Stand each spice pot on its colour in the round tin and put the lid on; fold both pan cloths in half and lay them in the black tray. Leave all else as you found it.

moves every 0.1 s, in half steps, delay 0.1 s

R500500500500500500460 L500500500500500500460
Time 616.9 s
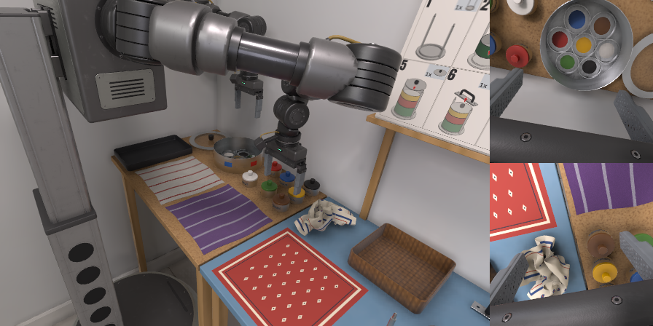C529 R536615435500600500438500579110e554526381 L511595526500600500438500579110e460512553

R502496506500490500460e503488509 L494498496500510500460e500488500
R502490514498474501460e508470525 L488498489500526500460e500470500
R506482525497456503460e511452545 L481494481500544500460e499454498
R509476535495442504460e511446558 L473494475499558503460e501444491
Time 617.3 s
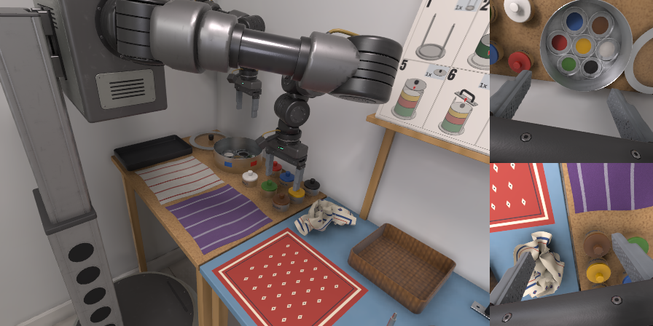C529 R536614436500600499429500570086e555523384 L510595524500600500449500586084e460509553

R512470536495434504460e506448557 L468492473499566503469e499450492
R512464536494428502472e505454553 L465490471499572503500
R511462532494426502500e500460551 L467488469499574503500
R511460532492428503500e497450556 L467488469499572503500
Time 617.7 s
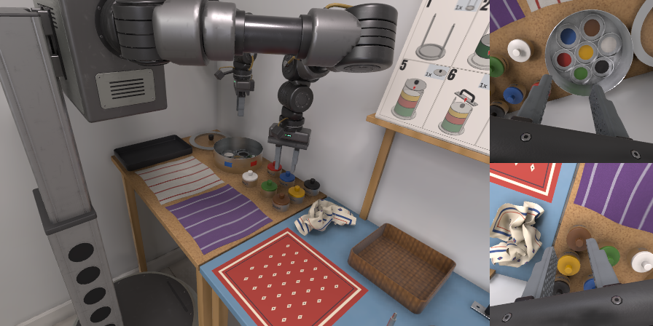C529 R539607444499600495404500528036e556512395 L503593519498600500496500600046e460499552

R510458530492428501500e496444552 L469486470501572502500
R510454530493428498500e492450551 L470486472501572502500
R509456528493428498500e491458543 L467486471501572502500
R512456530493428498500e487448544 L467484471501572504500
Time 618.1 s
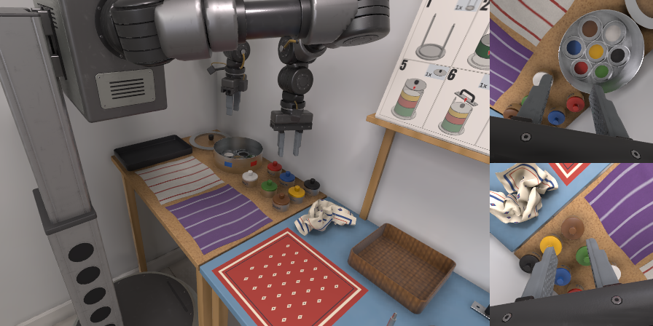C529 R541598450503599490403500475036e555502406 L497591512498600501547500588046e460494550

R512456530495426497500e482438542 L470482472503572503500
R512456530494428496500e482444535 L470484472501572502500
R512458530494428496500e484458528 L470484472501572502500
R513458534496428495500e485460520 L470482472501572502500
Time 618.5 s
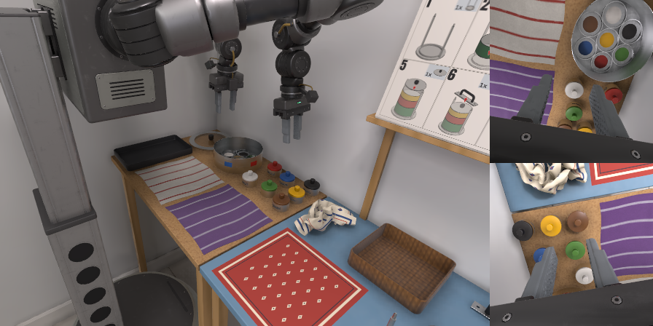C529 R543590456510599489425500434036e552490414 L491588507498600504582500557046e460488547

R516460537498428494500e486466515 L470482472503572501500e502482487
R516462537498428494500 L472484471502572499500
R517468539497428492500 L472484471502572499500
R518476542499426492500 L471484470503572501500
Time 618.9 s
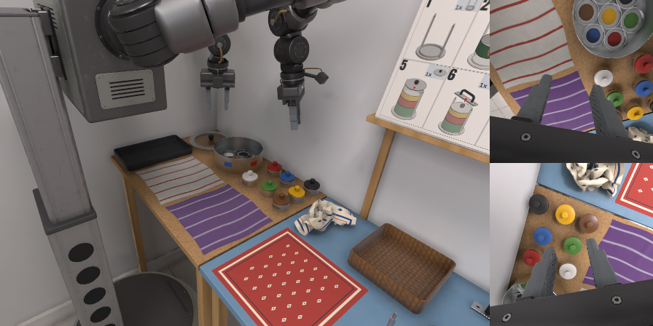C529 R547581464519598495475500403036e549483418 L484584500500600506600500501046e460483543

R518488542500428494500 L471486470503572501500
R519496540500434494500 L471486470502572499500
R518502534501444496500 L471488470502570499500
R513502525501458496500 L472490471500566500500e500480481
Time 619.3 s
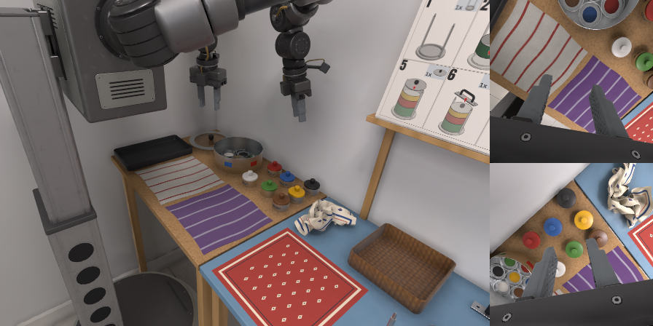C529 R551578473524597506525500403036e549482418 L478580494504600507587500450046e461479539

R508502516501476497500 L475494477500556500500
R502500506 L482496485500540500500
L491496490500524500500
hold
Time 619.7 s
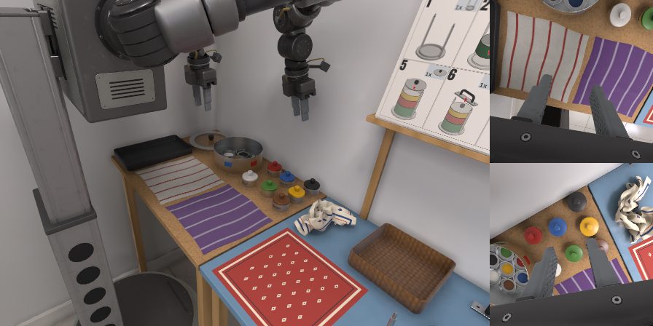C529 R552579476524597510539500408036e549482418 L473579490507600505563500422046e461476536

hold
hold
R500502500 L498504501
R498510501e501516497 L498512501e500512500
R498522501e501528497 L498522501e499522498
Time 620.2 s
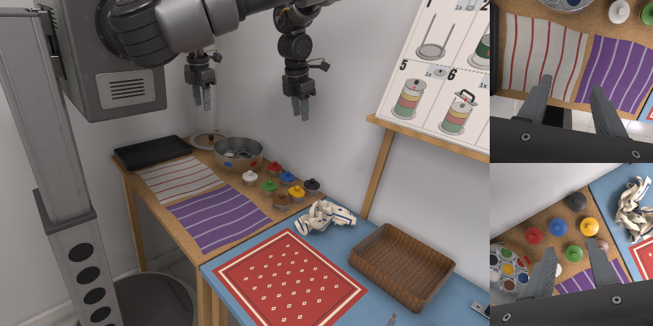C529 R552579476524597510539500408036e549483418 L473579489507600505561500421046e461476536

R500534500e501536497 L500532500e499534498
R502544499e500540500 L502542499e502542499
R500554500e503548501 L500554500e504552499
R498552501e502550499 L500552500e504550499
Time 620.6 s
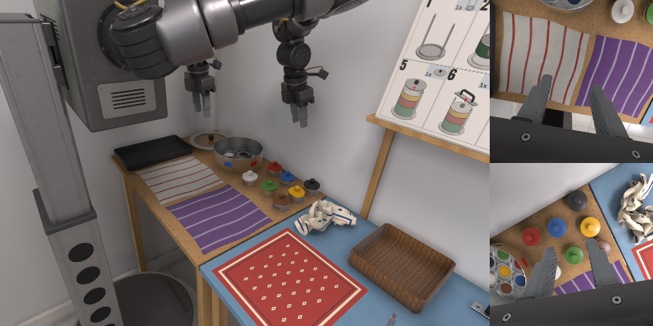C529 R552586476524597510539500408036e550490418 L473586489507600505561500421046e461483536

R500544500e501544497 L500544500e502544499
R500540500e499540498 L500540500e500542500
R500542500e499542498 L497542499e500544500
R498542501e499544498 L500542500e500544500
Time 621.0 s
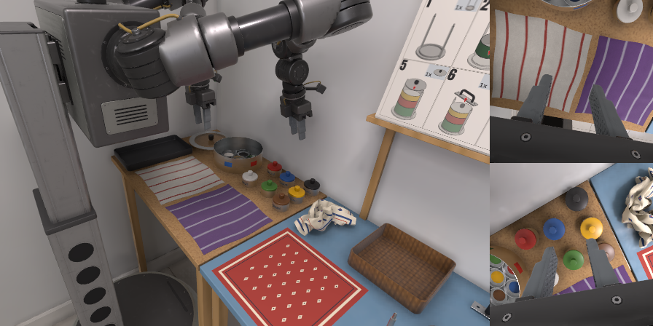C529 R552596476524597510539500408036e550500418 L473596489507600505561500421046e462493536

R500544500e499544498 L500544500e500544500
R500544500e499544498 L500544500e500544500
R500544500e499544498 L500544500e500544500
R498542501e499544498 L500544500e500544500
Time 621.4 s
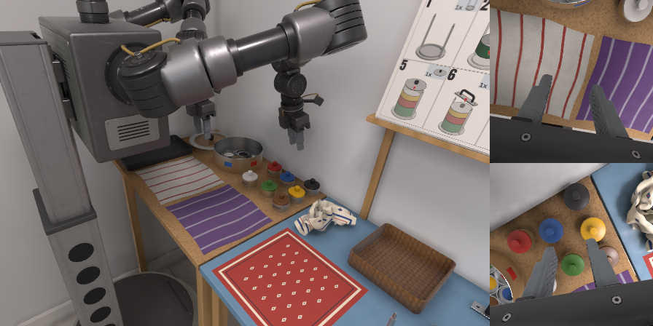C529 R552606476524597510539500408036e550509418 L473606489507600505562500421046e462502536

R498544501e500546500 L498546501e500546500
R500546500e500546500 L498546501e500546500
R500546500e500546500 L500544500e500546500
R500544500e499544498 L500544500e500544500
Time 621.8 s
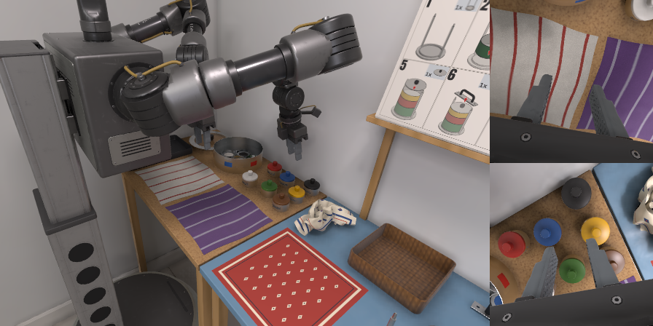C529 R552615476524597510539500408036e550519418 L473616489507600505562500421046e462512536

R500546500e499544498 L500546500e502546499
R500542500e499542498 L500542500e500542500
R500534500e499538496 L500534500e497536499
R498524501e499528496 L500524500e494526500
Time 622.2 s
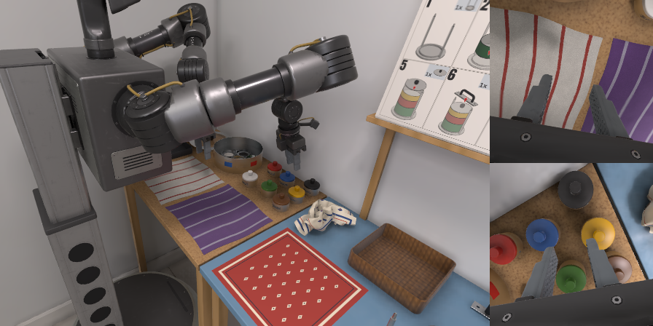C529 R552625476524597510539500408036e550528418 L473625489507600505561500421046e462521536

hold
L498502501
R500500500
hold
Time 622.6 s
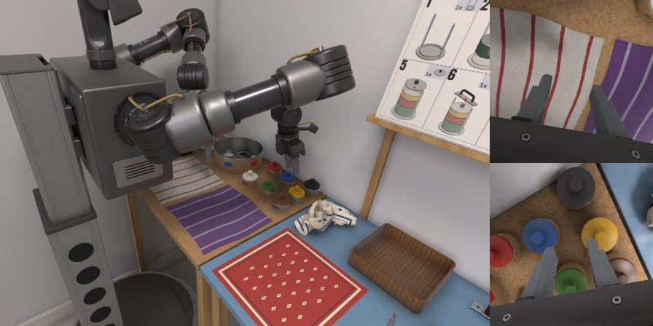C529 R552627476524597510539500408036e549532417 L473628489507600505561500421046e461524536

hold
hold
B494500506
B481500521
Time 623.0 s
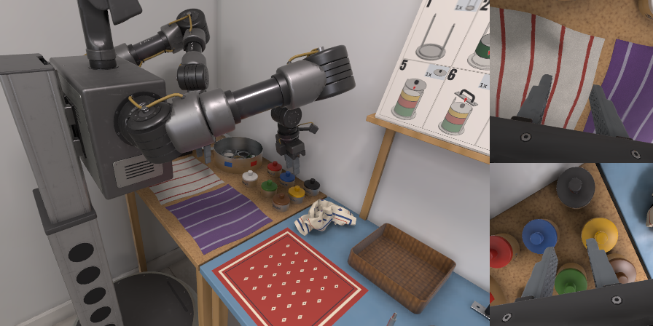C529 R552628476524597510539500408036e549532418 L473628489507600505562500421046e461524536

B466499539
R489492499 B454498553
R489492499501498497500 B448497559
R494496500 L494498500 B448497558
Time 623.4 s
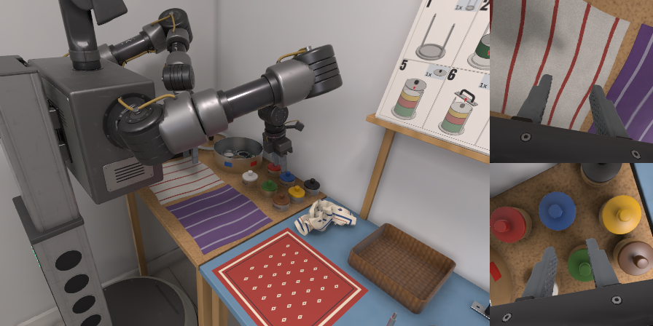C529 R538628482522597512548500412036e541532424 L458628487506600506569500428046e441524532

B455498549
L506502500 B468499534
R508506499 B483499518
hold
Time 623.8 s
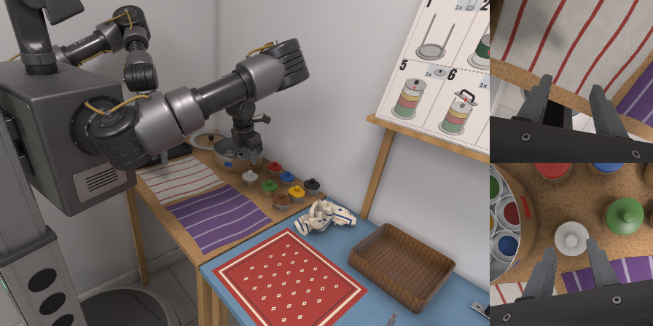C529 R514627488521596516561500421036e527532431 L435628481506600507579500439046e412524523

L505504503
hold
R499498498
hold
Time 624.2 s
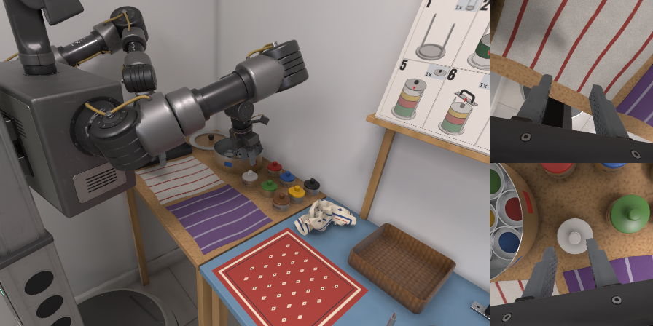C529 R514628488521597516562500421036e526532431 L434628481505600507580500440046e410525522

hold
L501500502
hold
hold
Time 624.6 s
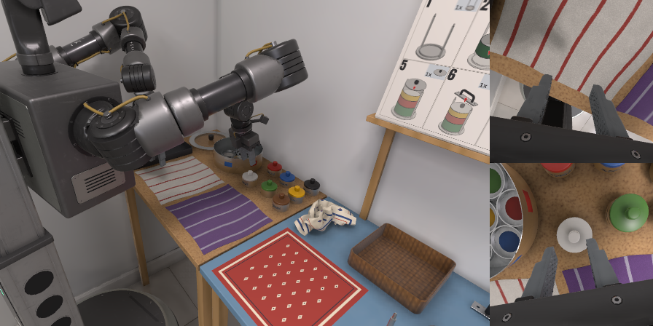C529 R514628488521596516562500421036e527532431 L434628481505600507580500440046e410525522

hold
R502518499
R506538500
R509548501500502500500
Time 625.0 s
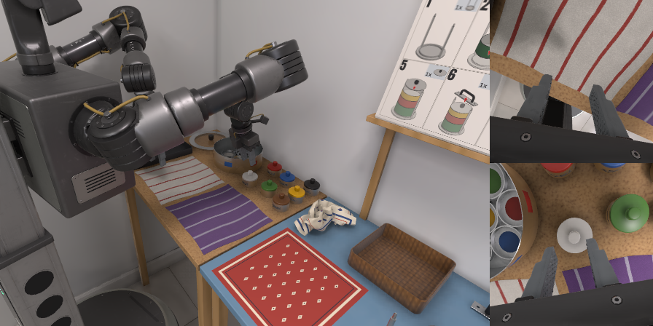C529 R514628488521596516562500422036e527533431 L434628481505600507580500440046e410524522

R507544502
R505538503
R505530503
R503518503
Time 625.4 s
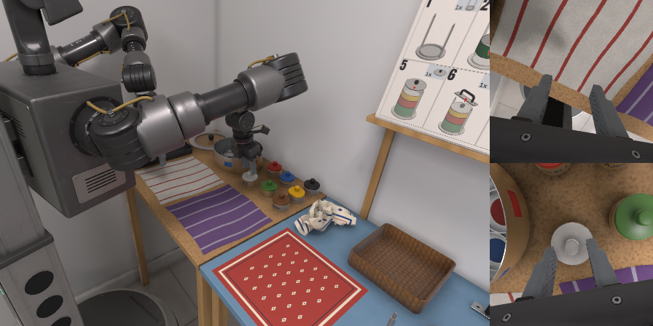C529 R516638489521597516561500421036e528540433 L434628481505600507580500440046e410525522

hold
hold
R500500500
R500500500500500500464
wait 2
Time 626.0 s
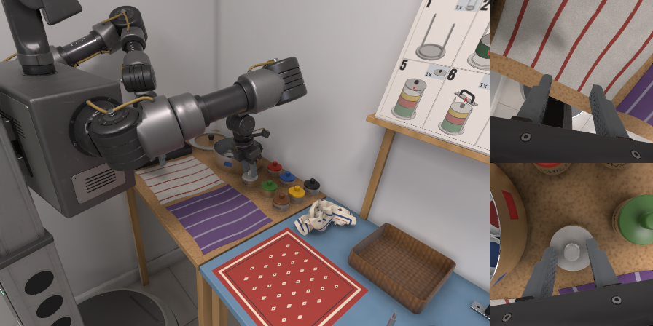C529 R516641489521596516561500421036e528542433 L434628481505600507580500440046e410525522

hold
hold
hold
R500496500
R500474500
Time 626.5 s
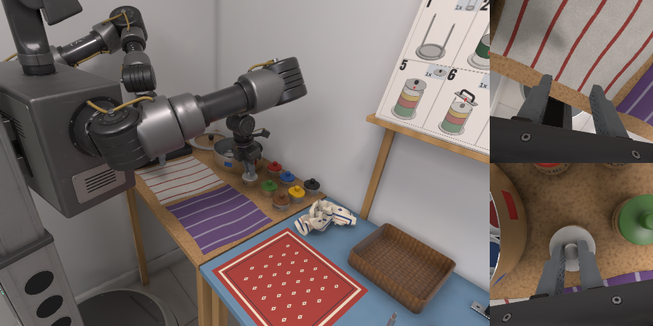C529 R516641489521596516561500421017e528542433 L434628481505600507580500440046e410525522

R500448500
R498424501e492444484
R497412503e486434484
R486418528
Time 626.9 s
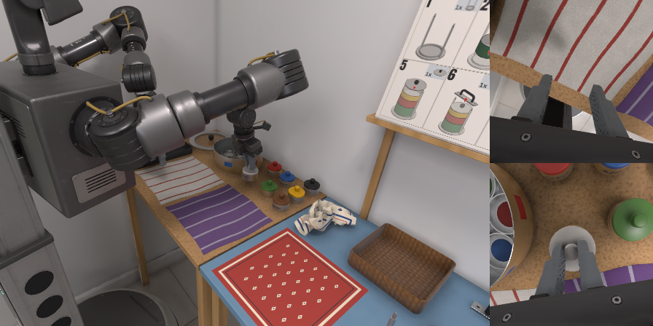C529 R516631489521596516561500421017e527535431 L434628481505600507580500440046e410525522

R476438556
R469466584
R461490599
R457502605
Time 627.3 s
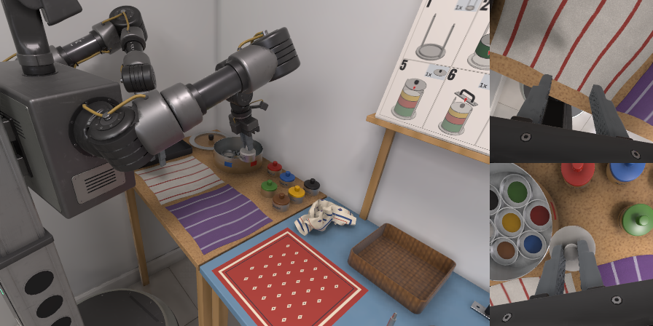C529 R512618499521597516561500421017e520527438 L434628480505600507580500440046e410525522

R459502604
R458502602
R458502602
R460504602
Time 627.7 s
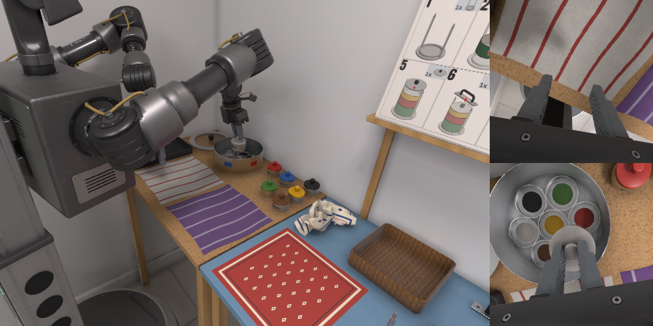C529 R504618519521597515561499421017e506530456 L434628481505600507580500440046e410525522

R464506594
R469510573
R479510551
R492506526
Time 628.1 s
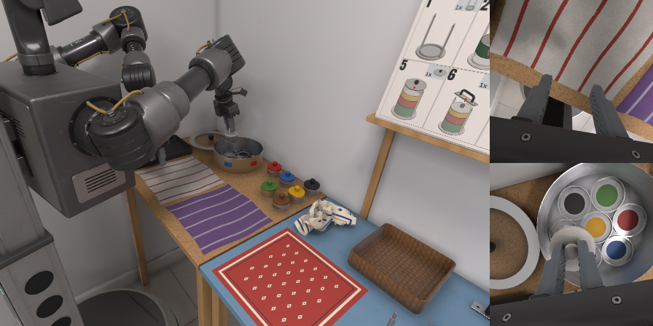C529 R496620539520597515561500421017e488537471 L434628481505600507580500440046e410525522

hold
hold
hold
R499520498
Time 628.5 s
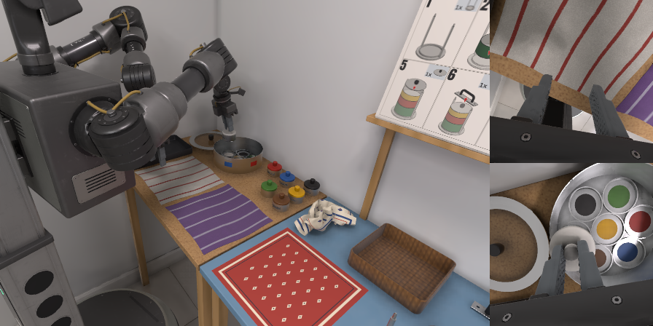C529 R494621544521596516561500421017e485539473 L434628481505600507580500440046e410525522

R499544498501500502500
R501560497e506532506
R502560499
R499552498
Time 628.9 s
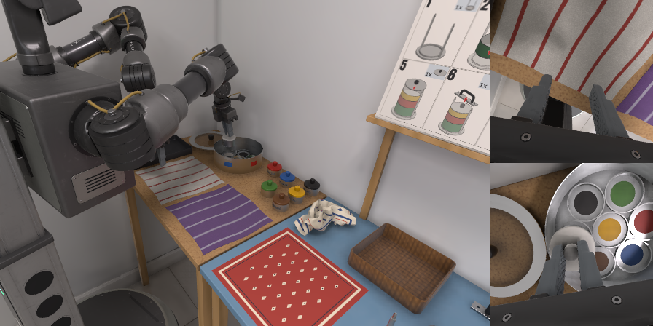C529 R494628544520597516561500421017e486543474 L434628481505600507580500440046e410525522

R500538500
R500530500
R499526498
R500514500
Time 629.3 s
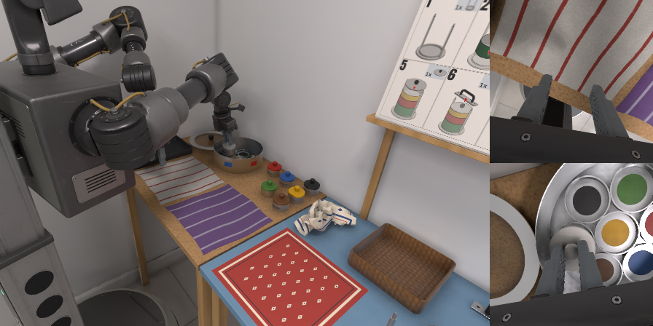C529 R494638544520597516561501421017e486549475 L434628481505600507580500440046e410525522

R500504500
hold
hold
R500502500498500501520
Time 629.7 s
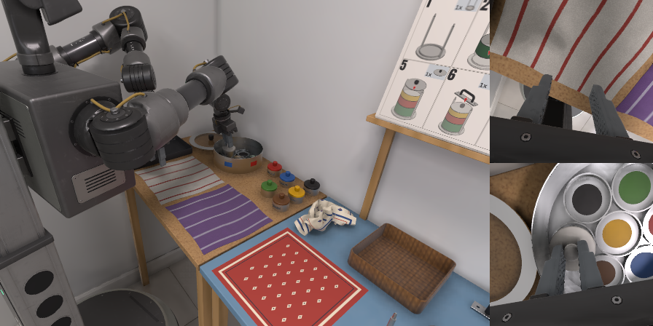C529 R494640543520597516561500421017e486551475 L434628481505600507580500440046e410525522

hold
hold
hold
R497494499
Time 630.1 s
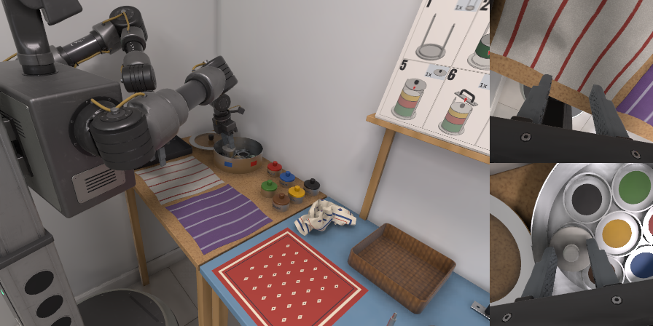C529 R494640543520597516561500421037e485551475 L434628481505600507580500440046e410525522

R494476496
R494456489
R504448467
R519452441
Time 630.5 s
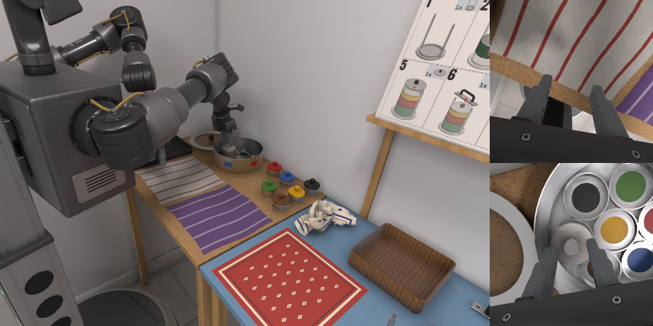C529 R494635542520597516561500421037e487547474 L434628481505600507580500440046e410525522

R537470420
R548490410e587468431
R555500404e585474426
R553500405e578480424
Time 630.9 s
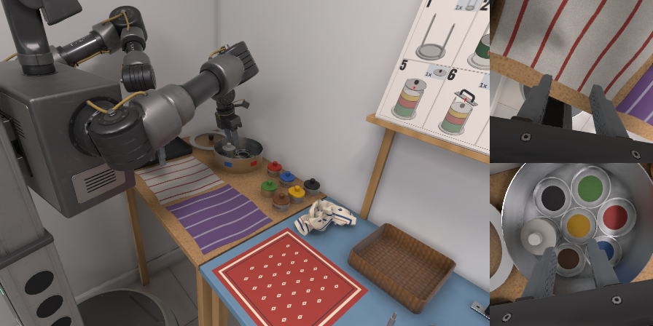C529 R500629528520597516561500421037e502538462 L434628481505600507580500440046e410525522

R551500405e573486421
R553500405e566488419
R553500407e561490417
R555500404e557490412
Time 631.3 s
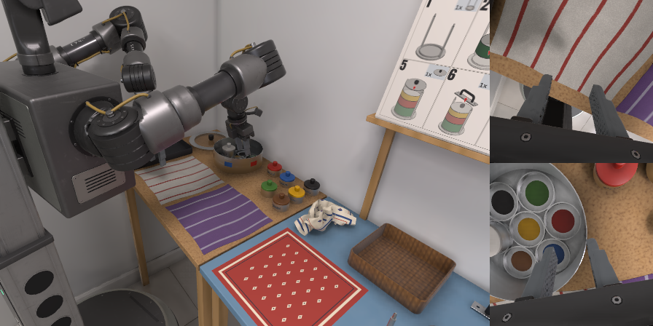C529 R510629510520597516561500421037e518535446 L434628481505600507580500440046e410525522

R553502405
R552500407
R550504410
R546508417500500500500
